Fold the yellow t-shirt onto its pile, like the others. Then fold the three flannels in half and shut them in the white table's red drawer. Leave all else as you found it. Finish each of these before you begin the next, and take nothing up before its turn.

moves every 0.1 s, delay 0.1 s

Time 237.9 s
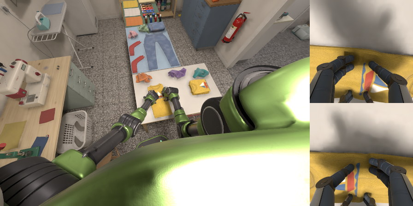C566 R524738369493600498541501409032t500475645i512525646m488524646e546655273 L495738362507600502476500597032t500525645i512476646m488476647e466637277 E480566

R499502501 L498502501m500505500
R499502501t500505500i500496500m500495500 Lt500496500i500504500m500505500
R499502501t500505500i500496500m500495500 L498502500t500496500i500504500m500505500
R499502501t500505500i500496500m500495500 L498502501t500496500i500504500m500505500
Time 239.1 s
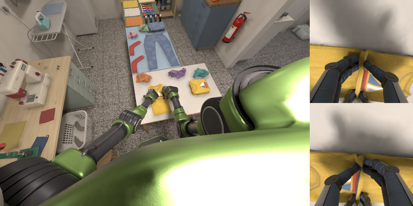C566 R523738372493600498541501409006t500489646i512514647m488510648e545655276 L495738365507600502476500597006t500512646i512487647m488489648e467634281 E480566

R500503499t500501499i500495500m500492499 Li500507499m500505498
Ri500494500m500496498 L499502499
R500502499 Li500503500
Rt500504499i500498499m500494498 Lt500491497i500506497m500509496
Rt500515494i500491496m500486495 Lt500482491i500514493m500517492
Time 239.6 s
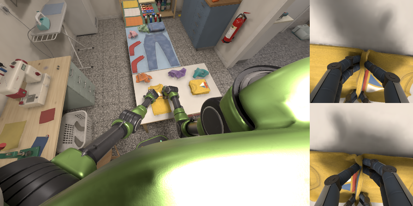C566 R523738372493600498541501409004t500488646i512511647m488508648e545655276 L495738365507600502476500597006t500514646i512491647m488491648e467634281 E480566

Rt500524487i500483491m500479490 Lt500473485i500521489m500524487
Rt500528483i500479489m500475486 Lm500524487
Ri500480490
Ri500481491m500476487
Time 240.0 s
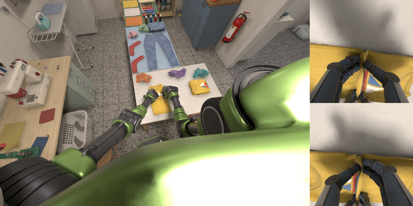C566 R523738372493600498541501409000t500491645i512509646m488507647e545655276 L495738365507600502476500597002t500511644i512491646m488493647e467634281 E480566

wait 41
R500499498 L498498498
R500496499 L498495498
R500493500 L498492499
R499490500 L498489500501500499500
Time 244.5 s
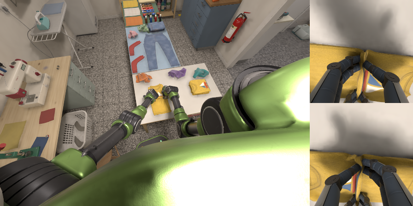C566 R523738371493600498541501409000t500491645i512509646m488507647e545655275 L495737364507600501476500597002t500511644i512491646m488493647e467635280 E480566

R499488501 L498488501
R499486501 L498486501
R500485502500501501500 L498485501
R500485503 L498484501500500499500
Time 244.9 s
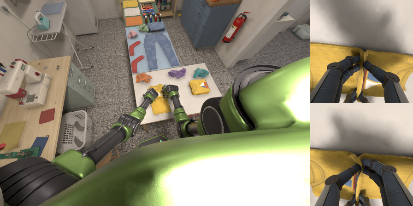C567 R523734372493600498541501409000t500491645i512509646m488507647e546655274 L494734365507600502476500597002t500511644i512491646m488493647e465638276 E480566

R499484504 L498484503
R499483504 L498484503500499499500
R498482505 L498483505501499499500
R498481506500499501500 L498481506
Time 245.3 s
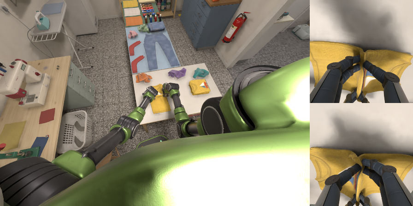C567 R523729373492600498540501408000t500491645i512509646m488507647e546655274 L494729366508600502476500597002t500511644i512492646m488493647e463639274 E480566

R498481507 L497480507
R498480508500499501500 L497480508500500499500
R497480509 L497480509
R497479510500500501500 L496479511500499499500
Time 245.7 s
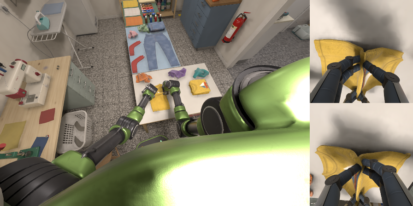C567 R522723376491600498541502409000t500491645i512509646m488507647e545655276 L493723369509600503475500597002t500511644i512492646m488493647e463640273 E480566

R497478511 L496478511501499499500
R497477512500499501500 L496477511501499499500
R497476512500499501500 L497476510
R497476511 L497475510500499499500
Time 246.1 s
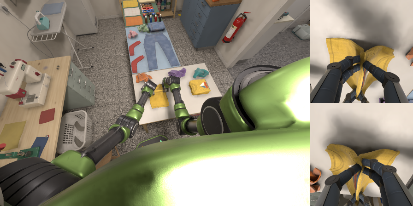C567 R522717380490599498541502409000t500491645i512509646m488507647e545654279 L492717372510599503474500597002t500511644i512492646m488493647e462639275 E480566

R496475512499499501500 L497475509500499499500
R496474512499498501500 L496474508501498498500
R496473511499497502500 L496473507
R496471510500496502500 L496471507501497499500
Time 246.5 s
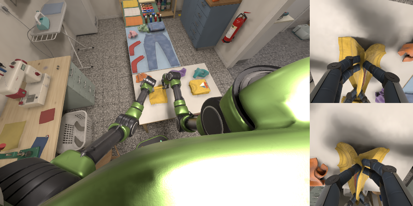C567 R520709384489599497543502410000t500491645i512509646m488507647e545653283 L492709376512599504473500596002t500511644i512492646m488493647e461638276 E480566

R495470510500495501500 L496470506501496499500
R495469510500495501500 L496470505501496499500
R494469510500495501500t500526485 L495470505501496499500
R494470509500495501500 L495470504500496499500
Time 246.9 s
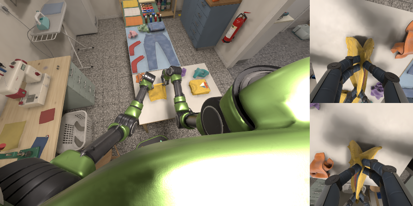C567 R519700387487599496547502412000t500491645i512509646m488507647e544652288 L490700378513599505469499595002t500511644i512492646m488493647e461638276 E480566

R493471510500495501500 L495472504500496499500
R493474510499494501500 L495473504500496499500
R492476510499493501500 L494476503501495499500
R491479510499492501500 L494478503501493499500
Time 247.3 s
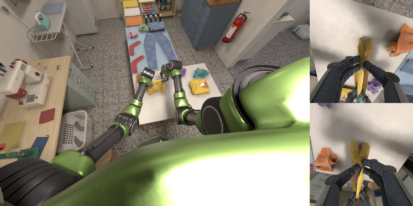C567 R517691391486599494552502415000t500491645i512509646m488507647e544651293 L489691380514599506465499594002t500511644i512492646m488493647e461638277 E480566

R490480511500490501500 L493481502501491499500
R489481511500489501500 L493481502501490499500
R488482510500488501500 L492483501501490500500
R487484510500488500500 L492484501500489500500
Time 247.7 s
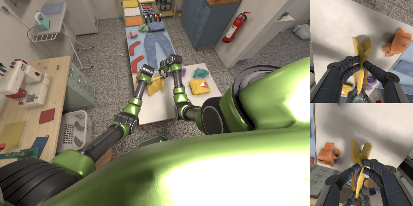C567 R514685395486599492561503421000t500491645i512509645m488507647e543648299 L487685381514599508457499590002t500511644i512492646m488493647e461637278 E480566

R485485510500488500500 L491485500500489500500
R484486510500488500500 L491486500500489500500
R484487509500489501500 L490487500501490500500m500523488
R484488508500489501500 L490488500501491500500
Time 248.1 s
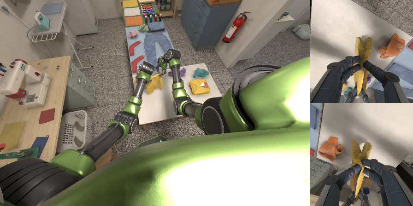C567 R509681398487599490571502430000t500491645i512508645m488507647e541645306 L485680382513599510446499584002t500511644i512492646m488493647e461636279 E480566

R484488508500490501500 L491489499501491500500
R484489508500490500500 L491490499500491500500
R484490508500491500500 L491491499500492500500
R484492507500491500500 L491491499500492499500
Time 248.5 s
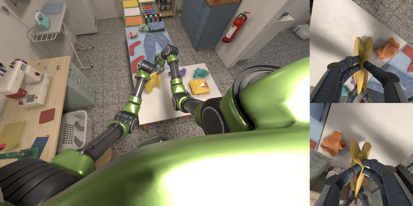C567 R505678401488599489579503438000t500491645i512508645m488507647e539641312 L482677382512599512438498579002t500511644i512492646m488493647e461636279 E480566

R485493507500492500500 L492492499501493499500
R485493506500493500500 L492493498501493500500
R486494506500493501500 L492495498500494500500
R488495505500494501500 L493496498500494500500
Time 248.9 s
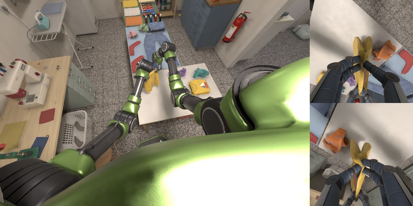C567 R500676404489599487584503445000t500491645i512508645m488507647e537638317 L479675382512598513432498573002t500511644i512492646m488493647e460636280 E480566

R491496503 L495497498
R495497501500498500500 L497498498
hold
hold
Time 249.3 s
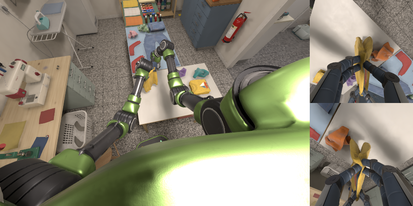C567 R497675405489598487586503449000t500491645i512508645m488507647e536636319 L478674382511598513429498571002t500511644i512492646m488493647e460636280 E480566

hold
hold
hold
hold
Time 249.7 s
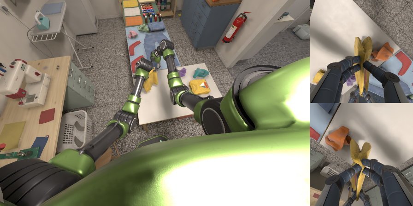C567 R497675405489598487586503449000t500491645i512508645m488507647e536636320 L478674382511598513429498571002t500511644i512492646m488493647e460636280 E480566

hold
hold
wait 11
B500499500
B499497501
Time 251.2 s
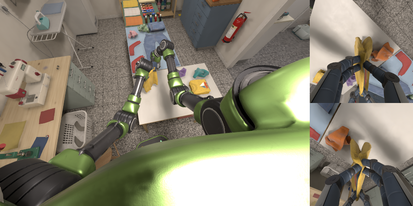C567 R497675405489598487586503449000t500491645i512508645m488507647e536636320 L478674382511598513429498571002t500511644i512492646m488493647e460636280 E480566

B496493503
B494488505
B492483507
B489479509
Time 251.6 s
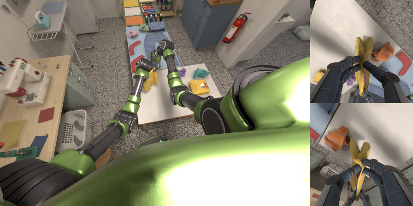C567 R498675405489599487586503449000t500491645i512508645m488507647e536636319 L479674382511598513429499571002t500511644i512492646m488493647e461636280 E480566

B486474510
B485470512
B483466514
B481462516
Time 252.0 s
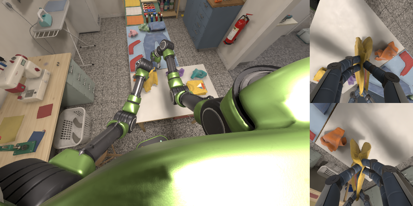C567 R498674405489599487586503449000t500491645i512508645m488507647e535636320 L478674382511598513429498571002t500511644i512492646m488493647e459636280 E480566

B479458517
B478454519
B476451520
B475448521
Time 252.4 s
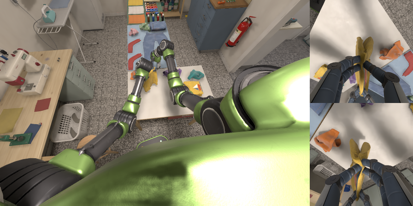C567 R498674405489599487586503449000t500491645i512508645m488507647e534636320 L478674382511598513429498571002t500511644i512492646m488493647e458636281 E480566

B473445522
B472442523
B471440524
B471439525
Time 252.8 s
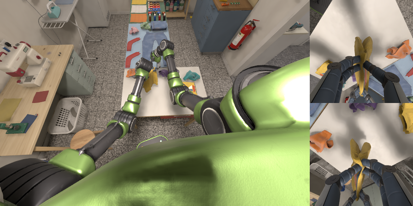C567 R498675405489599487586503449000t500491645i512508645m488507647e533636320 L478674382511598513429498571001t500511644i512492646m488493647e457636281 E480566

B470437526
B469436527
B468435527
B468434527
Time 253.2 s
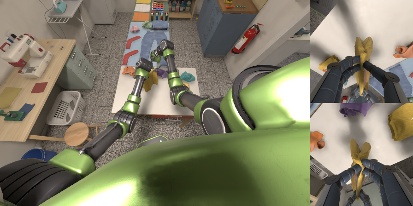C567 R497675405489598487586503449000t500492645i512508645m488507647e533636320 L478674382511598513429498571001t500511644i512492646m488493647e457636281 E480566

B468434527
B468434527
B469435526
B469435526
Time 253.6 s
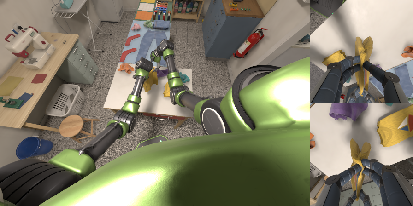C567 R497675405489598487586503449000t500492645i512508645m488507647e532636320 L478674382511598513429498571001t500511644i512492646m488493647e457636281 E480566

B470437526
B470438525
B471440524
B472443524
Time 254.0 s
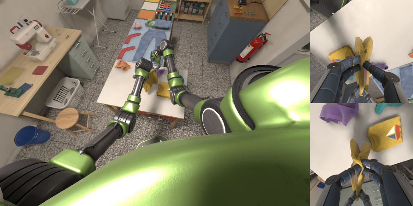C567 R497675405489598487586503449000t500492645i512508645m488507647e533635320 L478674382511598513429498571001t500511644i512492646m488493647e457636281 E480566

B473445523
B474448521
B476451520
B478454519
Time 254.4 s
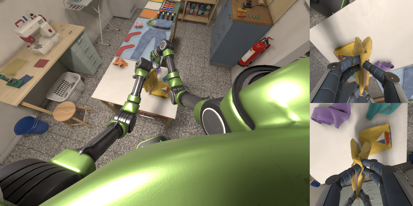C567 R497675405489598487586503449000t500492645i512508645m488507647e533636320 L478674382511598513429498571001t500511644i512492646m488493647e457636281 E480566

B479457517
B481462516
B483466514
R498499498 B485470513
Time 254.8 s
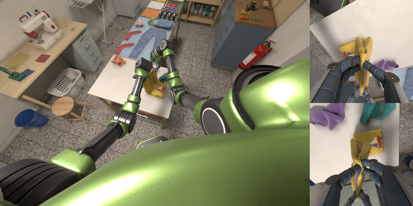C567 R497675405489598487586503449000t500492645i512508645m488507647e533635320 L477674382511599513429498571001t500511644i512492646m488493647e457636281 E480566

B487474511
B489478509
B491483507
B494488505
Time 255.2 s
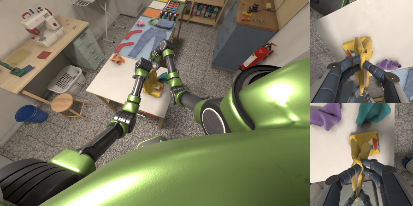C567 R497675405489598487586503449000t500492645i512508645m488507647e534636320 L477674382511598513429498571001t500511644i512492646m488493647e458636280 E480566

B497493503
B498496501
B498494504
B497485511
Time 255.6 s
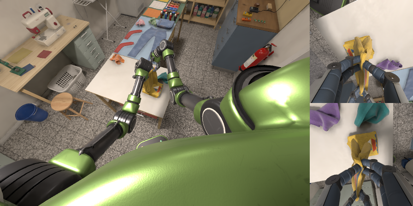C567 R497675405489598487586503449000t500492645i512508645m488507647e535636320 L478675382511598513429498571001t500511644i512492646m488493647e459636280 E480566

B495474519
B493464525
B492456531
B491449535
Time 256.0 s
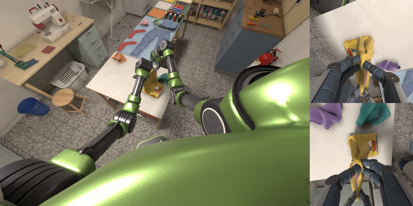C567 R498675405489599487586503449000t500492645i512508645m488507647e536636319 L479674382511598514429499571001t500511644i512492646m488493647e460636280 E480566

B490445538
B490444540
B490444541
B490446539
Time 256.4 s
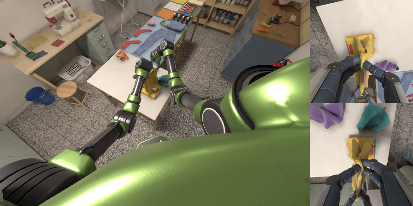C567 R497675405489598487586503449000t500492645i512508645m488507647e533636319 L478674382511598513429498571001t500511644i512492646m488493647e457636280 E480566

B491451536
B492457531
B493465525
B495474518
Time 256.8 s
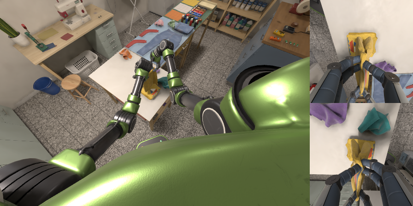C567 R497675405489598487586503449000t500492645i512508645m488507647e533636319 L477674382511599513429498571001t500511644i512492646m488493647e457636280 E480566

B497485511
hold
hold
hold
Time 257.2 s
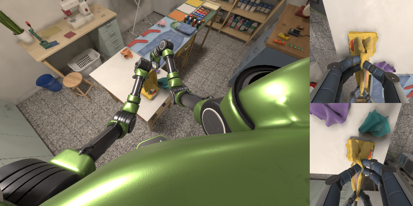C567 R496675405489598487586503449000t500492645i512508645m488507647e534636319 L477675382511599513429498571001t500511644i512492646m488493647e458636279 E480566

hold
hold
hold
hold
